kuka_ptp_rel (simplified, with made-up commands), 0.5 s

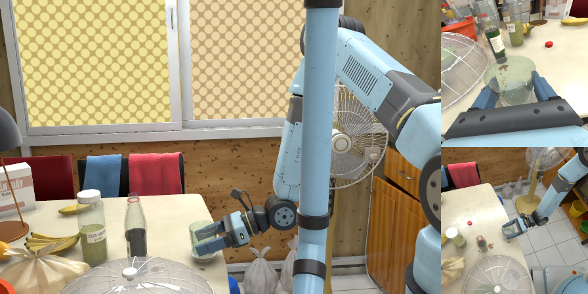R joints -30 61 15 121 110 58 -5, 444 540 49, -32 88 -34, 94 34 0, 70. Camera -522 213 593, 93 26 -27, 27 -96 -2

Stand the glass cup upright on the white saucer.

PTP_REL {A1 0.15, A2 0.13, A3 0.01, A4 0.03, A5 -0.07, A6 0.27, A7 -0.21}
GRIP(93.7)
